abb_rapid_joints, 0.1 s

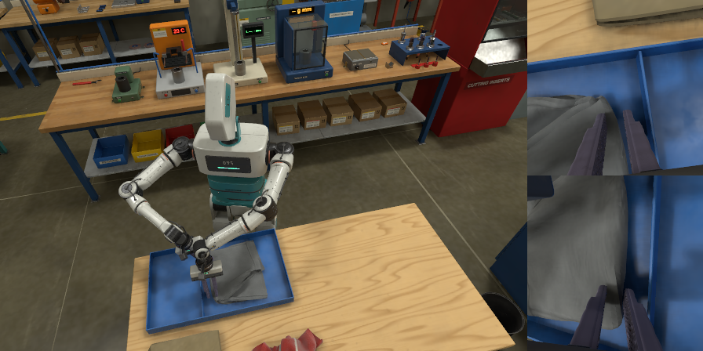R joints 72 42 -90 100 -87 64 -137, 424 -83 41, -10 40 -91, 18 -89 -41, 24. L joints 86 -5 -109 55 82 -70 84, 582 -24 41, 25 8 -97, 34 -94 1, 24. Torso joints 400. Base. Camera 1172 339 1386, -70 -12 -70, -13 99 -4
T_ROB_R: MoveAbsJ [72.3,41.5,-90.1,100.2,-86.8,64.0,-137.1], vmax, fine, tool0;
T_ROB_R: g_MoveTo 23.8;
T_ROB_L: MoveAbsJ [86.2,-5.4,-108.9,54.6,82.2,-70.1,84.1], vmax, fine, tool0;
T_ROB_L: g_MoveTo 23.8;
Set_torso [399.9];
Set_base [0.0,0.0,0.0];

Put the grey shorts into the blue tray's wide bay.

T_ROB_R: MoveAbsJ [73.8,42.3,-89.5,101.3,-86.4,65.5,-135.1], vmax, fine, tool0;
T_ROB_L: MoveAbsJ [88.0,-2.4,-108.0,60.7,81.0,-69.0,87.1], vmax, fine, tool0;
Set_base [-0.1,0.0,0.0];
